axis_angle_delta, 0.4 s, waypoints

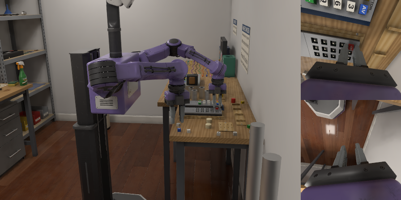R 380 -246 142, 0 0 -100, 92 38 0, 28. L 549 248 54, 0 0 -100, 100 2 0, 20. Base. Camera 524 -1441 589, -20 94 -29, 98 20 -3

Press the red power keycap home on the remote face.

right position: 0.0 0.0 0.0
left position: 0.0 0.1 0.3; gripper: 0.8
base: 0.0 0.0 0.0
